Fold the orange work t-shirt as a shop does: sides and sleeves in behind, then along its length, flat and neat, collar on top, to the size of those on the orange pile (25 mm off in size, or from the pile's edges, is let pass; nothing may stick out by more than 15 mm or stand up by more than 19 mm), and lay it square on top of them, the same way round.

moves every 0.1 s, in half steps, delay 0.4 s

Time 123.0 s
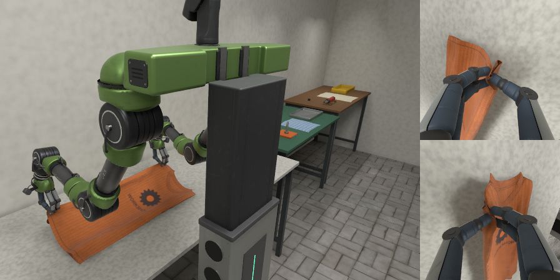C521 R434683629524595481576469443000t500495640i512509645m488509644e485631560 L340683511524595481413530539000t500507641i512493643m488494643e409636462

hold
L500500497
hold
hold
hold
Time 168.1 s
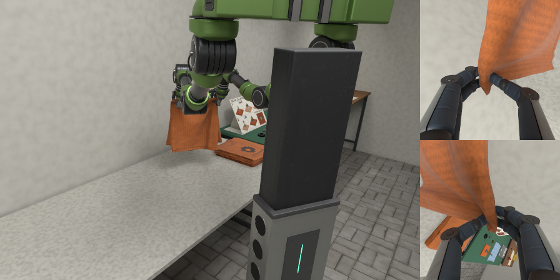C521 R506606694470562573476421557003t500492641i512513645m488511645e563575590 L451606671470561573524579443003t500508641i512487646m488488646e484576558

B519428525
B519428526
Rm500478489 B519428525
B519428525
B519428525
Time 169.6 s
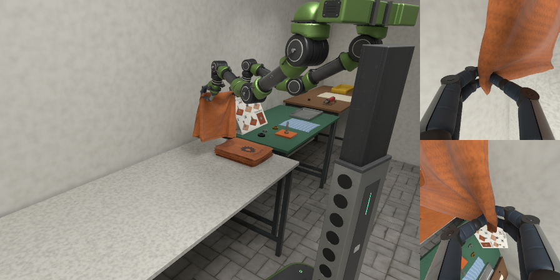C521 R537606751451562562462421548003t500492641i512513645m488511645e620575667 L490606715451561562538579452003t500508641i512487646m488488646e552576614

B515443520
B514445519
B513448518
B512451517
B511453516
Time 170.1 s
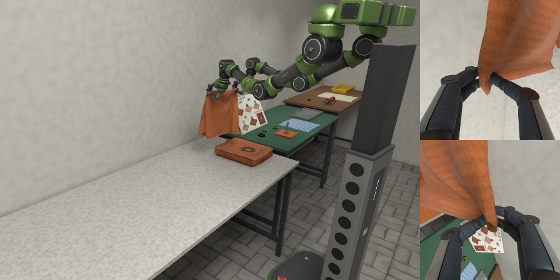C521 R542606770446562558458421545002t500492641i512513645m488511645e632576693 L499606730446561558542579455003t500507641i512487646m488488646e569576634

B511456515
B510459514
B509463513
B508466512
B508470511
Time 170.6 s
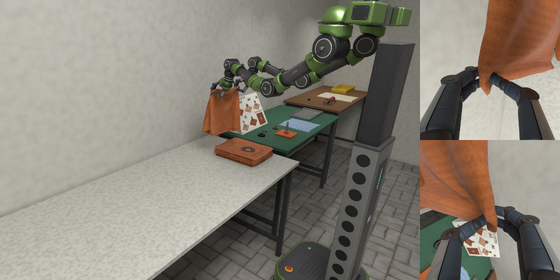C521 R546606785443562554455421542002t500492641i512513645m488511645e641576714 L506606742443561554545579458003t500507641i512487646m488488646e582576652

B507473509
B506477508
B505480507
B504484506
B503488504
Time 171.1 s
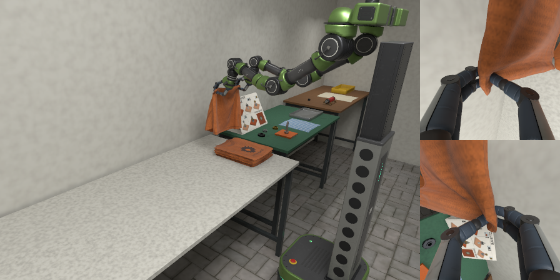C521 R548606796440562551453421540002t500492641i512513645m488511645e646576730 L510606751440561551547579460003t500507641i512487646m488488646e590576665

B502492503
B501495501
hold
hold
hold
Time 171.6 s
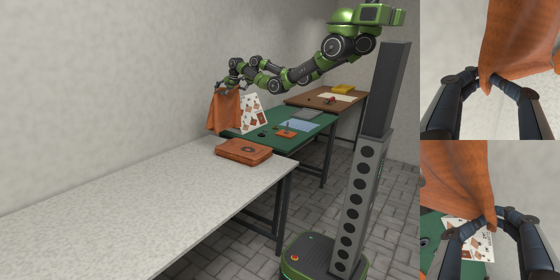C521 R549606802439562550452421539002t500492641i512513645m488511645e648576738 L512606756439561550548579461003t500507641i512487646m488488646e594576671

hold
hold
hold
hold
hold
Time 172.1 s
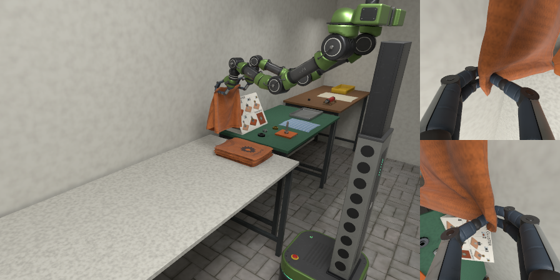C521 R549606802439562550452421539002t500492641i512513645m488511645e649576739 L512606757439561550548579461003t500507641i512487646m488488646e595576672

hold
hold
hold
hold
hold
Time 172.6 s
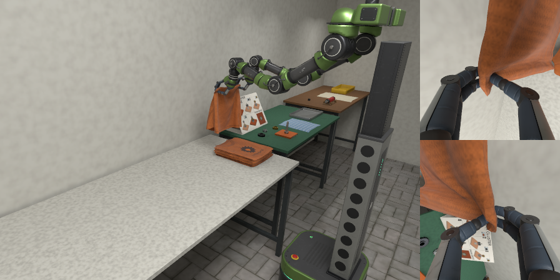C521 R549606802439562550452421539002t500492641i512513645m488511645e649576739 L512606757439561550548579461003t500507641i512487646m488488646e595576672

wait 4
R497498497 L498498496
R491500498 L491498495
R483500496502500501500 L482500493502498501500
R476500495503498503500 L477500493
R468500494 L471502491502498501500
R466502494 L468502491503498503500
R463502494503498503500 L467504490503496503500
R461502493502496504500 L465502491
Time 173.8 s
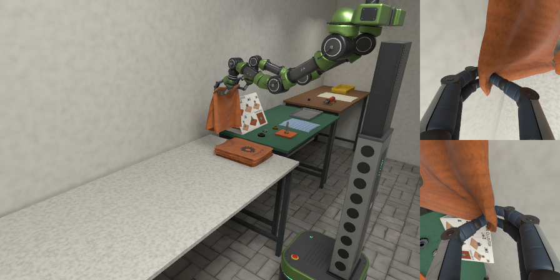C521 R547606802439562550452421539002t500492641i512513645m488511645e648574739 L510606756439561550548579462003t500507641i512487646m488488646e594576672

R463502494 L465502491502496504500
R464502496502496504500 L465502491
R466500497 L469502489
R470500495503498503500 L472500492503498503500
R476500495 L480500493
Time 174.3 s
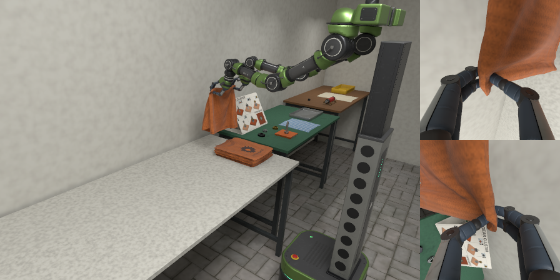C521 R539607802437560550453420537002t500492641i512513645m488511645e643568739 L503607755437560550547580464003t500507641i512487646m488488646e590573672

R484500494502498501500 L484500494
R494498495 L491496495502498501500
R502496494
hold
hold
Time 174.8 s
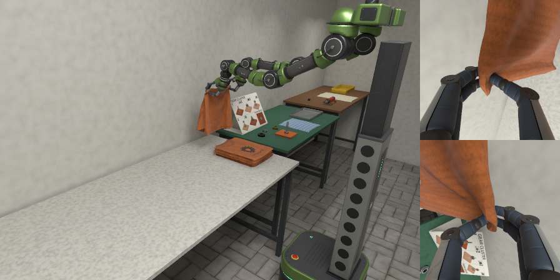C521 R530608801435558550454418535002t500492641i512513645m488511645e636553741 L495608754435558549546582465003t500507641i512487646m488488646e586568672

hold
hold
hold
hold
R511500496e497494503 L504502498
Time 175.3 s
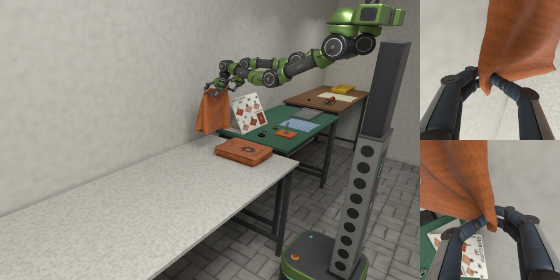C521 R529609801434557549454418534002t500492641i512513645m488511645e635550741 L494608754434557549546582466003t500507641i512487646m488488646e586568672

R511512496e497506503 L504514498e493504505
R511530496e497524503 L504532498e493522505
R510548495e495532503 L505550497e495536503
R508558497e492522503 L503558497e495540503
R507556495e492522503 L503558497e495540503
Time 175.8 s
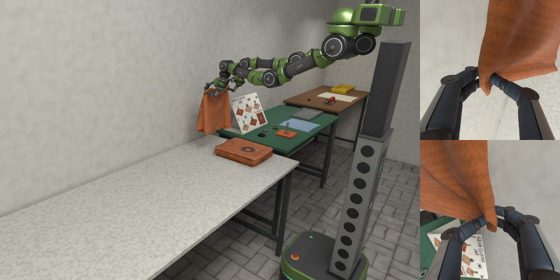C521 R529609801434557549454418534002t500492641i512513645m488511645e635550741 L494608754434557549546582466003t500507641i512487646m488488646e586568672

R510552495e493528505 L503554497e495540503
R510546495e496536502 L505548497e495540503
R511542494e499546502 L505544497e496540505
R512540495e502554501 L505540497e493538505
R512530495e504566498 L504532498e493534505
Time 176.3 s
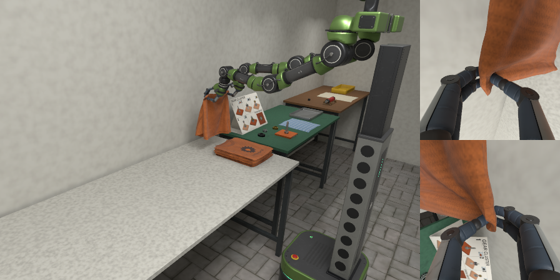C521 R529619801434557549454418534002t500492641i512513645m488511645e634556741 L494619754434557549546582466003t500507641i512487646m488488646e586576672

Re503546500 Le492518506
hold
hold
R510496495
hold
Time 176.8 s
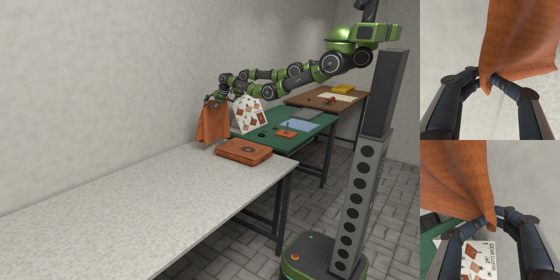C521 R529629801435557549454418534002t500492641i512513645m488511645e635567741 L494629753434557549546582466003t500507641i512487646m488488646e586587672

hold
hold
hold
hold
hold
